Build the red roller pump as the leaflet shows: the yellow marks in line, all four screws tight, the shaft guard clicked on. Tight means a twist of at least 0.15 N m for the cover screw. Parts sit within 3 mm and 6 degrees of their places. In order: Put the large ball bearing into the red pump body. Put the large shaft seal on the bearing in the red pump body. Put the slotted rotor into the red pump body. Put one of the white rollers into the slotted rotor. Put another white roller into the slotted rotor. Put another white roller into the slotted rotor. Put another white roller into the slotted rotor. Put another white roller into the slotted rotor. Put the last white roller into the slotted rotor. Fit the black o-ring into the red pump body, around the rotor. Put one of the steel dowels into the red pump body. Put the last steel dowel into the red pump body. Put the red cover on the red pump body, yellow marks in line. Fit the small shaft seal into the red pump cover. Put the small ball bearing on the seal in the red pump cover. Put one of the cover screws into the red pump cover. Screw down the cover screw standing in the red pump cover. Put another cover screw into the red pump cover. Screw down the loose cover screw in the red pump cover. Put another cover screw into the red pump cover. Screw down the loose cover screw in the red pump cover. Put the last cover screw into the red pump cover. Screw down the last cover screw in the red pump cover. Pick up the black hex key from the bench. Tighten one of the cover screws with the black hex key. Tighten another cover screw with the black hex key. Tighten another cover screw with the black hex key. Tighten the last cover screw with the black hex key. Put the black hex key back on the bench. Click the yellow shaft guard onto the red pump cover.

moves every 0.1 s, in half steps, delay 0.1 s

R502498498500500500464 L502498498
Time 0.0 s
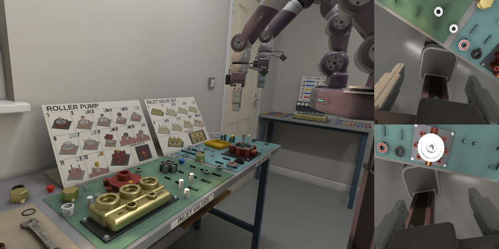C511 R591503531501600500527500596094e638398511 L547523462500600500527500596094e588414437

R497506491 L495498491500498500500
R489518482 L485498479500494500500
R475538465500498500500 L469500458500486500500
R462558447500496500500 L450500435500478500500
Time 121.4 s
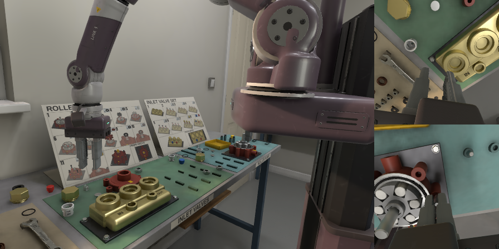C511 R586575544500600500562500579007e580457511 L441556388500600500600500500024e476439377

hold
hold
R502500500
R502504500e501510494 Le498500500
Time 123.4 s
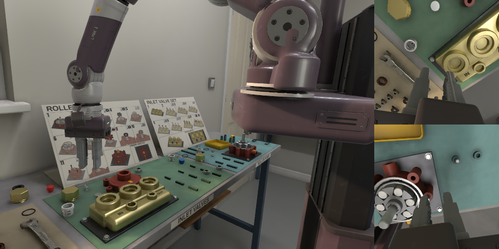C511 R586568552500600499562500579022e579453510 L441556388500600500600500500024e476439377

R501532575
R503534545
R501528518
R502514502
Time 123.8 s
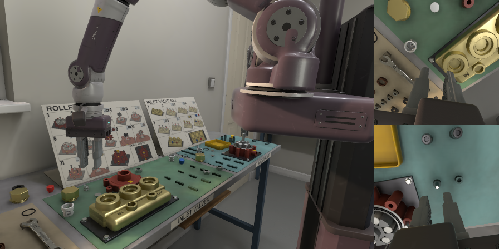C511 R587574565499600499562501579022e579465517 L441556389500600500600500500024e476439377

hold
hold
hold
hold
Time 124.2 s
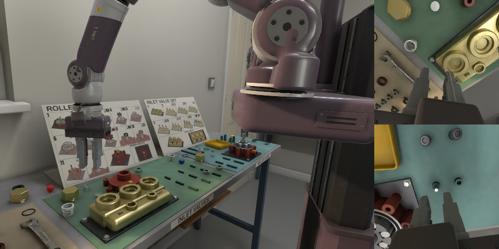C511 R587575565500600500562501579022e579467518 L441556388500600500600500500024e476439377

hold
R501498496
R499498496
hold
hold
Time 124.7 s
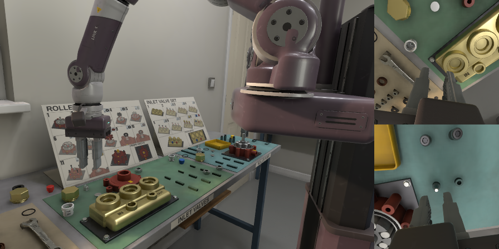C511 R586575565500600500562501579022e579467518 L441556388500600500600500500024e476439377

hold
R503510496
R503524496
R502538498
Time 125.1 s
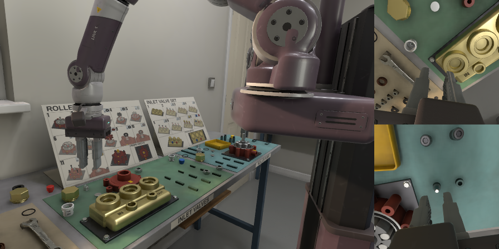C511 R586577565500600499562501579022e579468518 L441556388500600500600500500024e476439377

R500544500
R500540498
R500528498
R502514498
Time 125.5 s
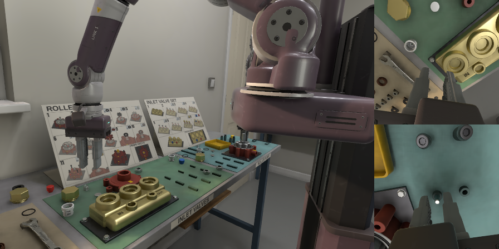C511 R586586565500600499562501579022e579476519 L441556388500600500600500500024e476439377

hold
hold
hold
R501498496500500498478
hold
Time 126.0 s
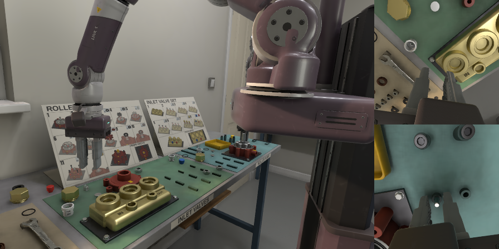C511 R586587565500600500562501579022e579478519 L441556388500600500600500500024e476439377

hold
hold
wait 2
R500480498
R500458498
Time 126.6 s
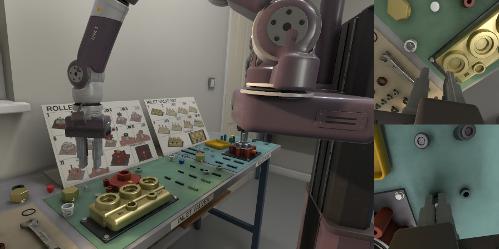C511 R586587565501600500562500579007e579478519 L441556388500600500600500500024e476439377

R500424498
R497402491
R482398473
R465412445
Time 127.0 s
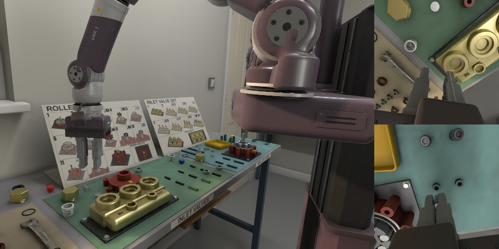C511 R586574565501600501562499579007e579465517 L441556388500600500600500500024e476439377

R454434421
R453454405
R459468394
R464476386
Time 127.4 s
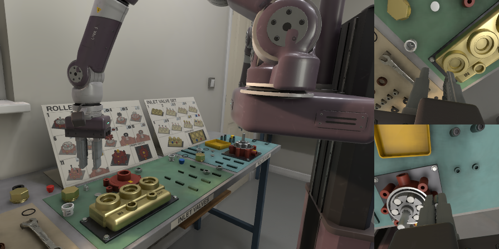C511 R579561553501600501562499579007e573446508 L441556388500600500600500500024e476439377

R469486385e481458442
R470502387e480476448
R475538407
R483568432
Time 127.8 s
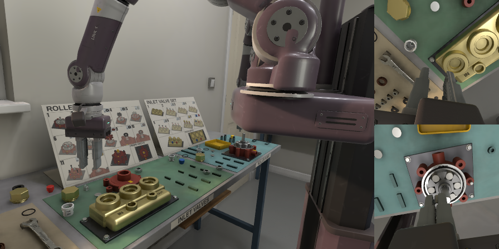C511 R570557528501600501562499579007e569437497 L441556388500600500600500500024e476439377

R492568464
R498548488
R501524496
hold
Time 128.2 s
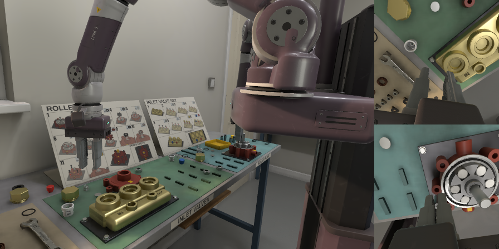C511 R567569519501600499562500579007e567445499 L441556388500600500600500500024e476439377

hold
hold
R502514498
R504526499
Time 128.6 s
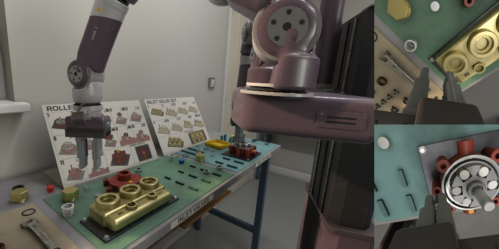C511 R567571519501600500562500579007e567446499 L441556388500600500600500500024e476439377

R504526499
R502516498
R500510498
R500508498
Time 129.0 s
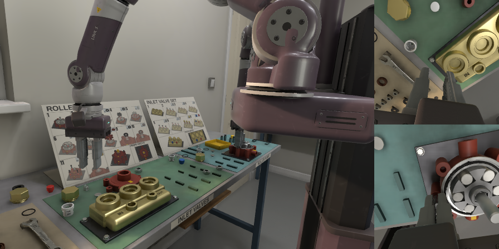C511 R568575519501600499562500579007e568451501 L441556388500600500600500500024e476439377

hold
hold
hold
R502502498
